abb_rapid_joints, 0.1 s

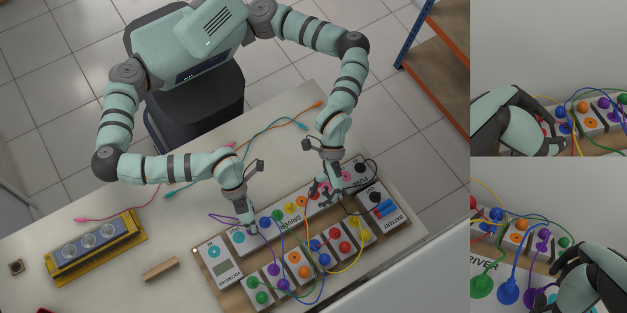R joints 122 61 -80 97 98 -91 120, 666 -118 940, 11 24 -97, 93 -37 2, 18, tips 14 18 91, 14 61 91, 6 37 62. L joints 118 56 -70 82 97 -64 100, 716 40 1002, 11 -62 -78, -99 -17 0, 11, tips 13 -23 104, 13 -56 105, 5 -37 62. Torso joints 85. Base. Camera 945 -320 2180, -34 19 -92, 50 86 -1
T_ROB_R: MoveAbsJ [121.8,61.5,-80.2,97.3,97.7,-91.0,120.5], vmax, fine, tool0;
T_ROB_R: g_MoveTo 18.1;
T_ROB_R: Set_thumb [13.9,17.9,90.5];
T_ROB_R: Set_index [14.1,60.6,91.3];
T_ROB_R: Set_middle [5.6,36.6,62.5];
T_ROB_L: MoveAbsJ [117.7,55.6,-70.5,81.8,96.9,-64.3,100.4], vmax, fine, tool0;
T_ROB_L: g_MoveTo 10.7;
T_ROB_L: Set_thumb [12.9,-23.0,103.9];
T_ROB_L: Set_index [12.8,-55.7,105.1];
T_ROB_L: Set_middle [5.1,-37.0,62.1];
Set_torso [84.7];
Set_base [0.0,0.0,0.0];

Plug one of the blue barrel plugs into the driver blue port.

T_ROB_R: MoveAbsJ [125.9,55.3,-84.9,92.7,102.4,-100.6,125.9], vmax, fine, tool0;
T_ROB_R: g_MoveTo 10.8;
T_ROB_R: Set_thumb [13.9,23.9,90.5];
T_ROB_R: Set_index [14.1,55.6,91.3];
T_ROB_R: Set_middle [5.1,36.5,62.3];
T_ROB_L: MoveAbsJ [117.7,55.6,-70.5,81.9,96.9,-64.3,100.4], vmax, fine, tool0;
T_ROB_L: g_MoveTo 10.4;
T_ROB_L: Set_thumb [12.9,-23.7,104.2];
T_ROB_L: Set_index [12.7,-56.0,105.2];
T_ROB_L: Set_middle [4.9,-36.2,62.7];
